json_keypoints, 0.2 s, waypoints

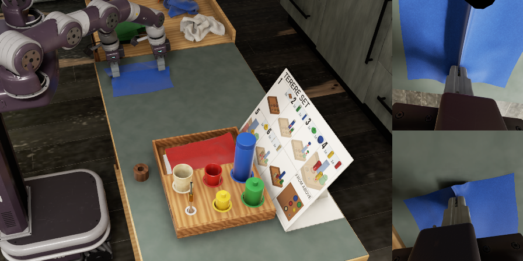R 530 161 35, 10 1 -100, -1 -100 -1, 2. L 348 159 36, 7 0 -100, -1 -100 0, 2. Base. Camera 232 -1383 1158, 20 70 -68, 96 -26 2
{"right": {"points": [518.4, 160.5, 154.7, 530.4, 172.0, 35.3, 530.3, 150.3, 35.2]}, "left": {"points": [340.1, 159.9, 155.4, 348.2, 148.5, 35.7, 348.4, 170.3, 35.7]}, "base": [0.0, 0.0, 0.000]}

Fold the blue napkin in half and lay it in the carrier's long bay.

{"right": {"points": [519.8, 157.0, 194.3, 531.6, 168.2, 75.0, 531.4, 148.2, 74.8]}, "left": {"points": [343.1, 156.3, 195.0, 349.2, 146.5, 75.1, 349.4, 166.9, 75.2]}}
